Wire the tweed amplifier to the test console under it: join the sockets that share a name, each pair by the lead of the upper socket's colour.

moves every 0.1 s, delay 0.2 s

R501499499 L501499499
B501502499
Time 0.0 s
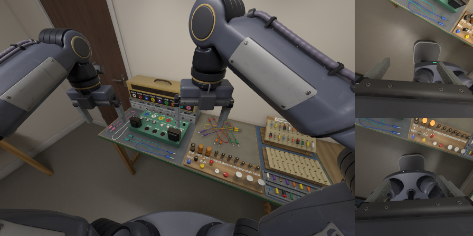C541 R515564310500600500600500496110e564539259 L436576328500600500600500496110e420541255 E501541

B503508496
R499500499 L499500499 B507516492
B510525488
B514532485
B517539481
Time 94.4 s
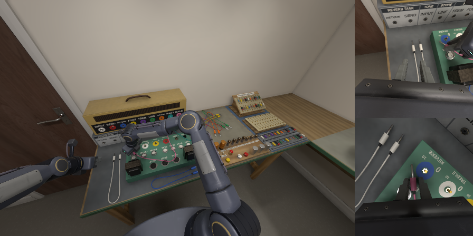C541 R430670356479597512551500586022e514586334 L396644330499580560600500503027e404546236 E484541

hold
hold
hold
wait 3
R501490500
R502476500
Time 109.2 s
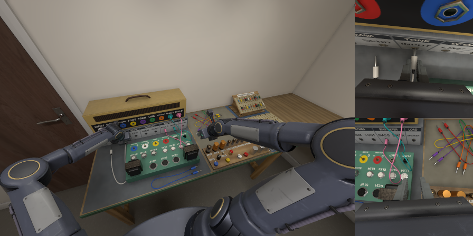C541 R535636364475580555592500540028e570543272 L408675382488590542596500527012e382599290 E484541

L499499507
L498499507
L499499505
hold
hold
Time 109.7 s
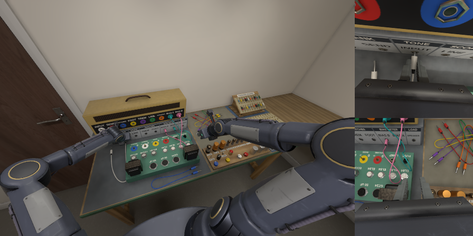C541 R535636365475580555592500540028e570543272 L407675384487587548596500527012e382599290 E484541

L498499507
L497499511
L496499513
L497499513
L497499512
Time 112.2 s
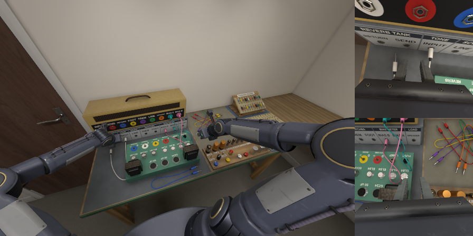C541 R535636364475580555591501540028e570543272 L395666373483584552595500532028e375590275 E484541

L493512493
L499509498
L500502499500499500500
hold
hold
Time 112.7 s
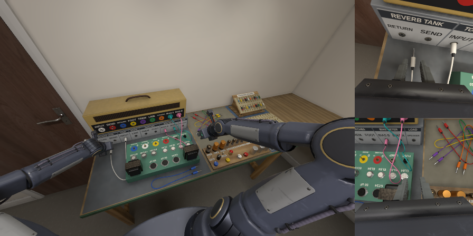C541 R535636364475580555592500540028e571543272 L385671365480582554594499535028e371590267 E484541

L500508503500501500500
L498518506
L498523504
L500522501
L501518500
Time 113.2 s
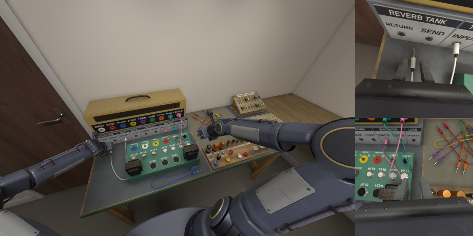C541 R535636364476580555592500540028e571543273 L385675367480582554594499535028e371593269 E484541

L500512499
L500505499
L500501499
hold
L501500499500501500472
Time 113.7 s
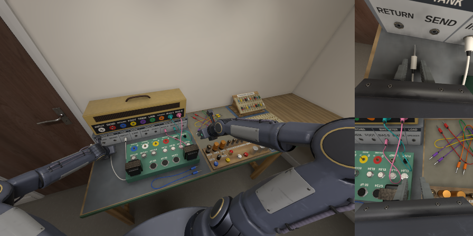C541 R535636364476580555592500540028e571543272 L385683367480582554594499535028e370598272 E484541

hold
L501500499500500500500
hold
hold
hold
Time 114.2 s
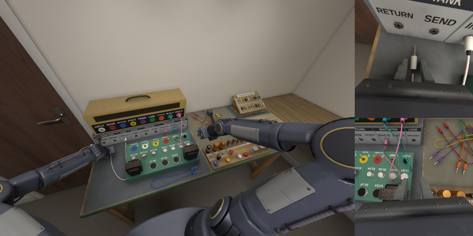C541 R535636365475580555592500540028e571543273 L385683367480582554594500535023e370598272 E484541

L501499499
L501490498e499497496
L501478496
L501466494
L500458495500501500500
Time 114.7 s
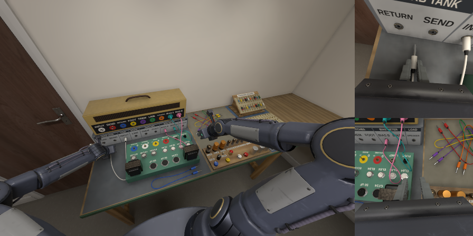C541 R535636364476580555592500540028e571543272 L385681367481582554594500535012e370598271 E484541

L498453498500503500500e505475485
L495451501500504500500e504480485
L494454503500504500500e504484487
L494458503500504500500e504487490
L495470503e502493495
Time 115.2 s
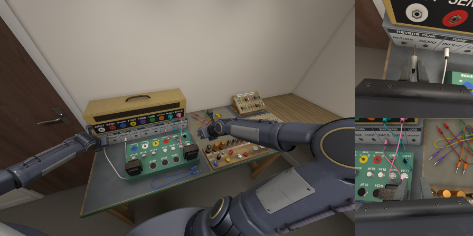C541 R535636365475580555591500540028e571543272 L384657366483582555595500530012e372584263 E484541

L497481504501501500500
L498491503
hold
hold
L501499499
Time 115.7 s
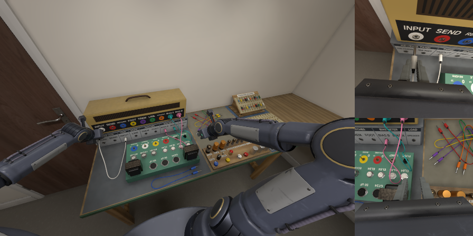C541 R535636365476580555592500540028e571543272 L381645368485582556596499527012e373580260 E484541

L501499500
L500499503
L499499507
L498499509
L498499508
L497499508
L498499508
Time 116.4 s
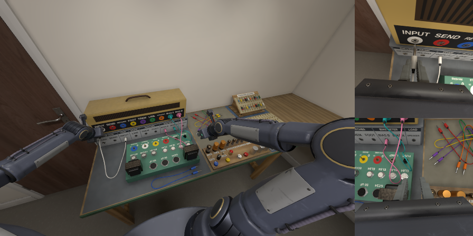C541 R535636364476580555592500540028e571543272 L381645371485582556596499527012e373582263 E484541

L497499510
L497499512
L497499513
L496498515
L496499517
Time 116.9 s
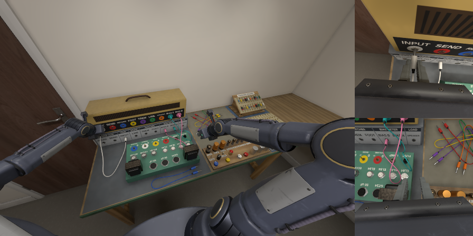C541 R535636365476580555592500540028e571543272 L379645376485582555596499528012e374584268 E484541

L495499517
L497499512
hold
hold
hold
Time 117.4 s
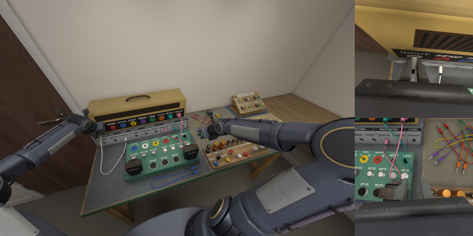C541 R535635365475580555592500540028e570543274 L378645382485583553596500527012e375587274 E484541

L499499506e498503499
L500499502503501501516e497502495
L501499501
hold
hold
hold
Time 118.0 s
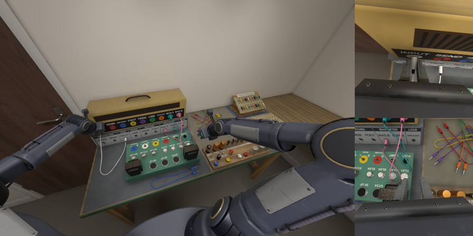C541 R535635365476580555592500540028e571543273 L378645380485583554596500527012e375587272 E484541

hold
L501497497
L502489492
L506481486
L519481481501505500500
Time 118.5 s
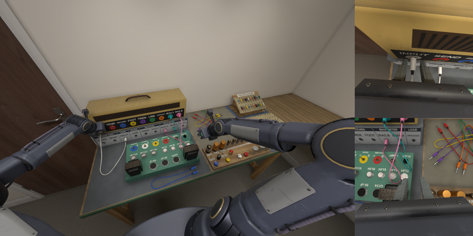C541 R535635364476580555592500540028e570543272 L379644380485582555596500527028e375587271 E484541

L532486479502511500496
L544496480502515500500e497493483
L551506483502518500500e495500489
L554511484503519500500e496503494
L554511484503518500500e498502497
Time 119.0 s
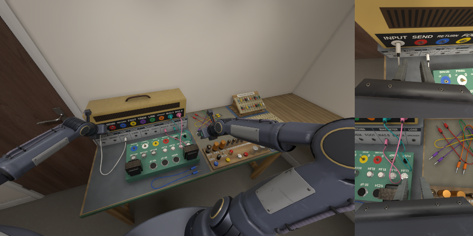C541 R535636365476580555591500540028e570543272 L394638370495580559600499510028e374580262 E484541

L553510484502516500500e500501501
L554510484502514500500e501501505
L553510484502513499500
L552510484501512499500
L552510483501511499500
